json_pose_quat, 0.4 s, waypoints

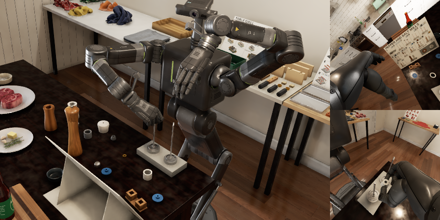R 314 52 205, -41 -12 -90, -28 96 0, 9, tips 17 30 107, 18 63 109, 7 45 64, -10 42 57, -22 41 52. L 399 279 490, 0 0 -100, -100 0 0, 96, tips 15 12 123, 21 -106 124, 4 -106 125, -13 -107 122, -28 -104 102. Base. Camera 1270 932 1056, -65 -56 -52, -68 73 7
{"right": {"position": [0.314, 0.052, 0.205], "rotation": [0.216, 0.139, -0.966, 0.031], "gripper": 0.009, "thumb": [0.017, 0.030, 0.107], "index": [0.018, 0.063, 0.109], "middle": [0.007, 0.045, 0.064], "ring": [-0.010, 0.042, 0.057], "little": [-0.022, 0.041, 0.052]}, "left": {"position": [0.399, 0.279, 0.490], "rotation": [0.000, -0.707, 0.707, 0.000], "gripper": 0.096, "thumb": [0.015, 0.012, 0.123], "index": [0.021, -0.106, 0.124], "middle": [0.004, -0.106, 0.125], "ring": [-0.013, -0.107, 0.122], "little": [-0.028, -0.104, 0.102]}, "base": [0.000, 0.000, 0.000]}

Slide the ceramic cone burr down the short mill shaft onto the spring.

{"right": {"position": [0.314, 0.050, 0.205], "gripper": 0.005, "thumb": [0.017, 0.031, 0.105], "index": [0.018, 0.058, 0.106], "middle": [0.007, 0.045, 0.066], "ring": [-0.010, 0.042, 0.058], "little": [-0.021, 0.041, 0.053]}}
